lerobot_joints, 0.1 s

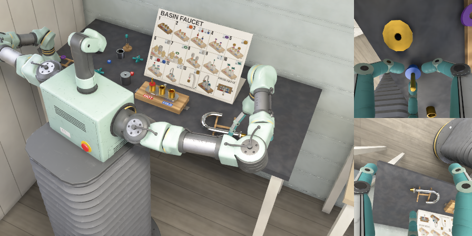R joints 128 77 -108 108 -126 134 72, 376 -454 1108, 0 0 -100, 0 100 0, 142, tips 0 -82 147, 71 41 147, -71 41 147. L joints 106 96 -127 100 -120 83 4, 297 586 851, 0 0 -100, 93 37 0, 37, tips 0 26 133, 23 -13 132, -23 -13 133. Torso joints 381. Base. Camera -656 -847 2205, 58 41 -71, 60 -80 3
{"right_j1.pos": 128.1, "right_j2.pos": 77.5, "right_j3.pos": -108.4, "right_j4.pos": 108.2, "right_j5.pos": -125.7, "right_j6.pos": 133.5, "right_j7.pos": 71.9, "right_grip.pos": 100, "right_thumb_x.pos": 0.0, "right_thumb_y.pos": -81.9, "right_thumb_z.pos": 146.7, "right_index_x.pos": 70.7, "right_index_y.pos": 40.8, "right_index_z.pos": 146.7, "right_middle_x.pos": -70.7, "right_middle_y.pos": 40.8, "right_middle_z.pos": 146.7, "left_j1.pos": 106.4, "left_j2.pos": 95.9, "left_j3.pos": -126.6, "left_j4.pos": 100.3, "left_j5.pos": -119.5, "left_j6.pos": 83.3, "left_j7.pos": 3.6, "left_grip.pos": 26, "left_thumb_x.pos": 0.0, "left_thumb_y.pos": 26.3, "left_thumb_z.pos": 132.6, "left_index_x.pos": 22.8, "left_index_y.pos": -13.0, "left_index_z.pos": 132.0, "left_middle_x.pos": -22.9, "left_middle_y.pos": -13.3, "left_middle_z.pos": 132.6, "t1.pos": 381.4, "forward.pos": 0.0, "left.pos": 0.0, "turn_left.pos": 0.0}

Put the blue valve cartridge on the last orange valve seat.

{"right_j1.pos": 128.1, "right_j2.pos": 77.5, "right_j3.pos": -108.4, "right_j4.pos": 108.2, "right_j5.pos": -125.7, "right_j6.pos": 133.5, "right_j7.pos": 71.9, "right_grip.pos": 100, "right_thumb_x.pos": 0.0, "right_thumb_y.pos": -81.8, "right_thumb_z.pos": 146.7, "right_index_x.pos": 70.7, "right_index_y.pos": 40.8, "right_index_z.pos": 146.8, "right_middle_x.pos": -70.7, "right_middle_y.pos": 40.8, "right_middle_z.pos": 146.8, "left_j1.pos": 106.2, "left_j2.pos": 95.8, "left_j3.pos": -127.0, "left_j4.pos": 100.2, "left_j5.pos": -119.3, "left_j6.pos": 82.5, "left_j7.pos": 4.0, "left_grip.pos": 27, "left_thumb_x.pos": 0.0, "left_thumb_y.pos": 27.1, "left_thumb_z.pos": 132.2, "left_index_x.pos": 23.9, "left_index_y.pos": -13.4, "left_index_z.pos": 132.2, "left_middle_x.pos": -24.0, "left_middle_y.pos": -13.4, "left_middle_z.pos": 132.3, "t1.pos": 381.4, "forward.pos": 0.1, "left.pos": 0.2, "turn_left.pos": 0.0}
